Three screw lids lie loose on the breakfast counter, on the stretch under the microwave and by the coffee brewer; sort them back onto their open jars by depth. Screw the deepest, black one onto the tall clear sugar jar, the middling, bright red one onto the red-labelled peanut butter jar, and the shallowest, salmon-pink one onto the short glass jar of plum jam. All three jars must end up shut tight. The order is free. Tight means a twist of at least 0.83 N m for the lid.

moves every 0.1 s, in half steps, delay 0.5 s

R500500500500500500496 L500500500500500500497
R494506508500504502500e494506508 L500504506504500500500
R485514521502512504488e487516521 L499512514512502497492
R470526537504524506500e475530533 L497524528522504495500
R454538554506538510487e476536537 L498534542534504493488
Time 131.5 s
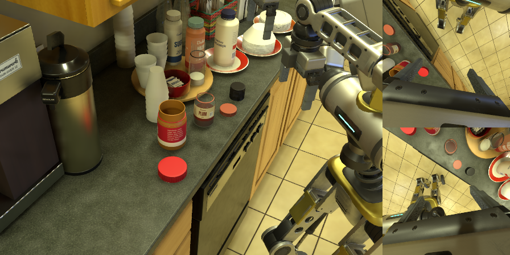C541 R551642530500600500470500596110e606616568 L566648458500600500530500404110e606609400

R443548571507546512500e487532531 L500544558546504492500
R437554579509552514495 L501550574558506490500
R434558583509556516500 L502550588568502487500
R432560585507556518500 L504544598571494483500e450566454
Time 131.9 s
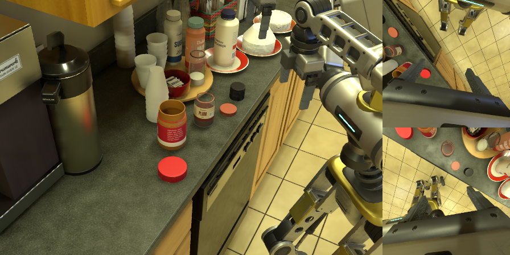C541 R548645535497600502480498598096e603619573 L566651462502600509528508404099e604610398

R432558587507554522500 L504534600573486481500e450570462
R434556587505554524500 L502526598573480481500
R437554579503552522500 L498516588571474479500
R443548573503546520500 L491510578567468475500
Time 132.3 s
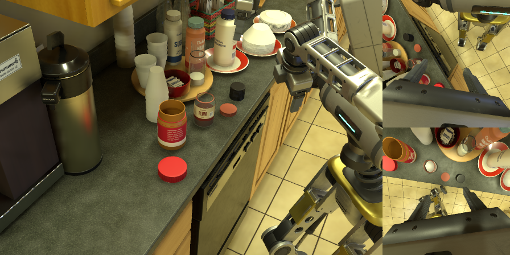C541 R534657551490599510519492598078e600625578 L566662477510587548528544415087e595621388

R454536558503536516500 L483508567563462471500
R470524539502524510500 L476510555557456470500
R483514521502514506500 L466516542553452468500
R494504508500506504500 L459524530551452466500e457612532
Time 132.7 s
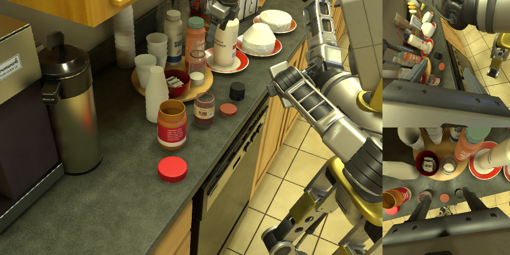C541 R519671572480596520561496579078e598630582 L566668500509542591550577460087e584637382

Re504496498 L453534516544448464500e464618542
R500500500 L448546506534444458500e474608553
L448564500528444455500e483598561
L448580494524442455500e493604568
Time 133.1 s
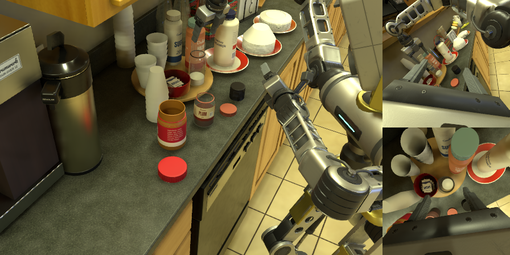C541 R513676579477594525573499568078e595632583 L561670511486506599571570506087e573657385

L454590490518444455500e501594568
L462596490512450453500e509582564
L470590491506458460500
L476578493505466466500
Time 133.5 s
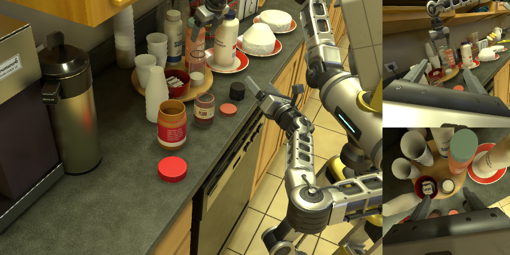C541 R513676579477594525573500568078e596631582 L551681513446490584576539553087e567681396

L484558495503476474500
L490538496503484484500
L494522496502490492500
hold
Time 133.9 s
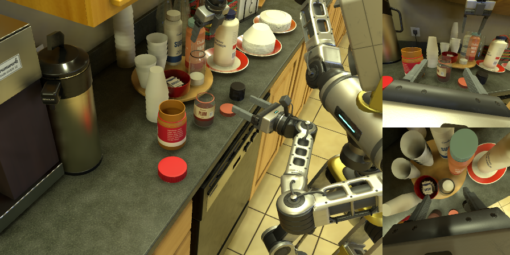C541 R513676579477594525573500568078e596631582 L542701511418506558558509581087e569700410

hold
hold
hold
hold
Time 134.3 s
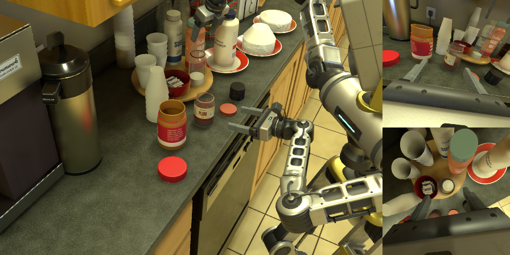C541 R513676579477594525573500568078e596631582 L540710510413517546547500588087e571706415

L498498500
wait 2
R500502500
R496512502
R492524506
R488538511
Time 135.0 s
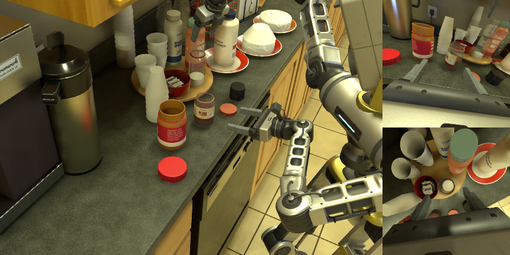C541 R513676579477594525573500568078e596631582 L539710510413517546547500589087e571706415

R487550513
R489552515
R489544513
R490532508
R494524506
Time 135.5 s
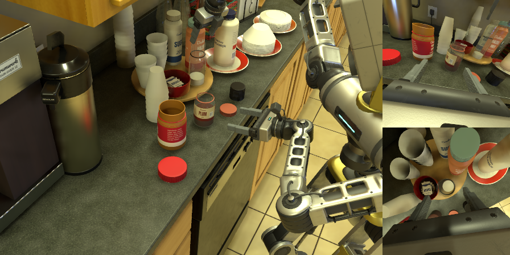C541 R512680580477594525573500568078e594633584 L539710510413517546547500589087e571706415

hold
R500502500
R500500498500500500460
R500500500500500500460
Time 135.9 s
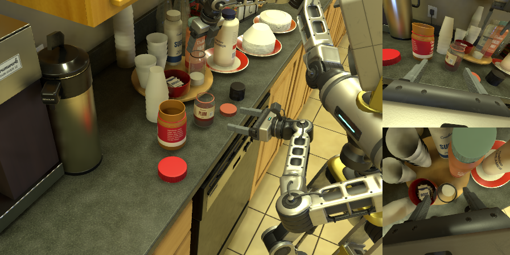C541 R509690583477594525573500568078e592637585 L539710510413517546547500589087e571706415

R500500500500500500460
R500500500500500500460
R500500500500500500490
R500500500500500500490
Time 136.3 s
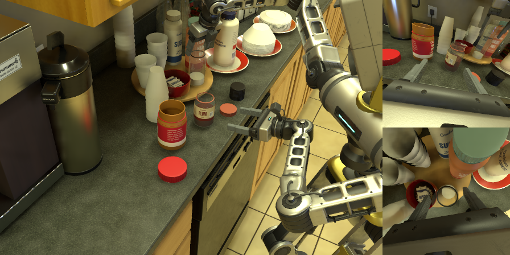C541 R509692584477594525573500568078e592638586 L539710510413517546547500589087e571706415

R500500500500500500490
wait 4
R504484496
R509472488
R522476463
R539488436
R549494424
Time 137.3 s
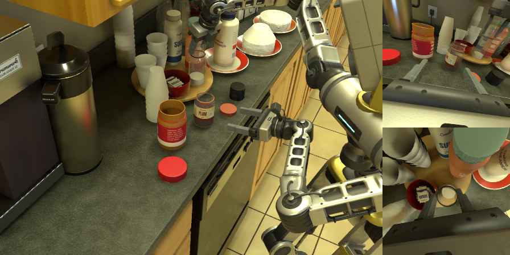C541 R509692584477594525573500568048e592638586 L539710510413517546547500589087e571706415

R553496420
R553498418e517474485
R553500418e513472481
R553500418
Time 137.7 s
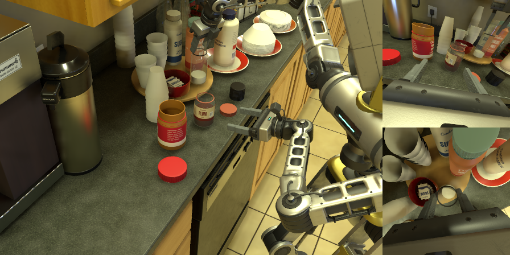C541 R514689576477594525573500568048e595635584 L539710510413517546547500589087e571706415

R551500418
R544498414
R534498410e467478475
R512498407e439482471
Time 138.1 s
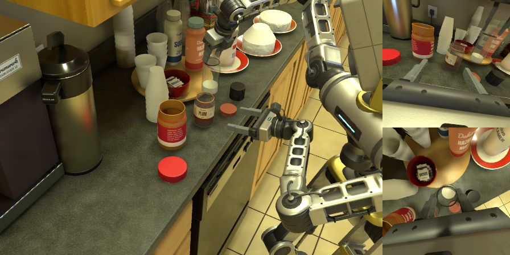C541 R525688558476594525573500568048e599629581 L539710510413517546546500589087e571706415

R490500406e418486461
R474502411e408494456
R467508421e410504458
R474526449e431516473
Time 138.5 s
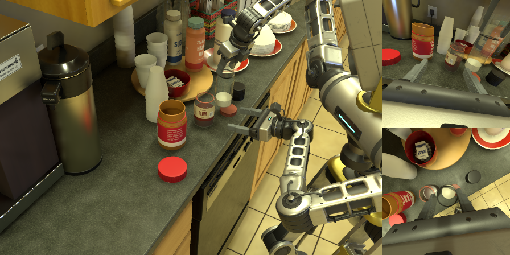C541 R534688541476594526573500568048e596624576 L539710510413517546546500589087e571705415

R485544477e455516486
R496544492e474512493
R498536496e484508495
R500526498e490506496
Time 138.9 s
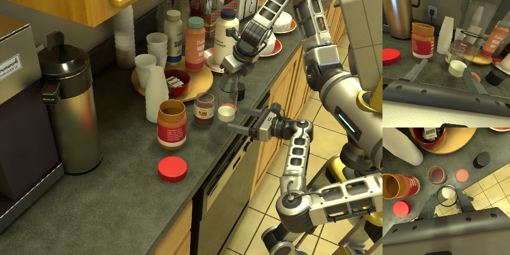C541 R531689522477594526573500568048e578622567 L539710510413517546546500589087e571705415

R500516500e494502498
R500506500
R500502500
hold
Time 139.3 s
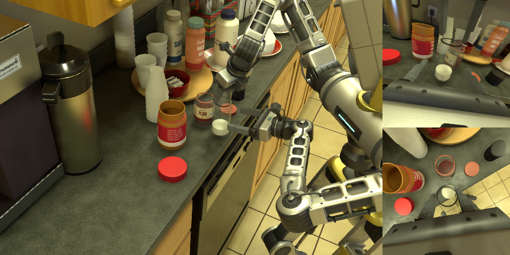C541 R529697517476594525573500568048e571624565 L539710510413517546546500589087e571706415

hold
R500498500
hold
hold
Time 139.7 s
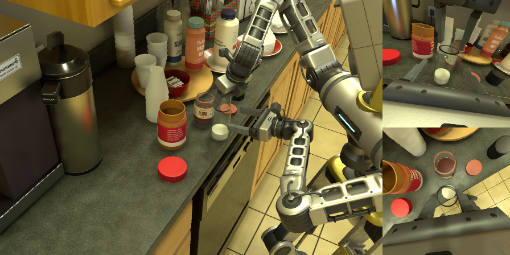C541 R529700517476594525573500568048e570625565 L539710510413517546547500589087e571705415

hold
R500500500500500500529
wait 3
R502494498
R506480494
R512456489
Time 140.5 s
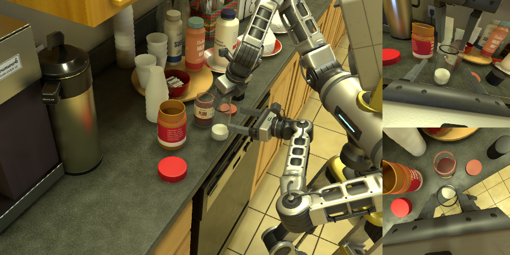C541 R528700517477594525573500568066e570625565 L539710510413517546547500589087e571705415

R519428487e516494507
R526420505500498498500e521512529
R526438555496494492500e543536566
R526458597494492490500
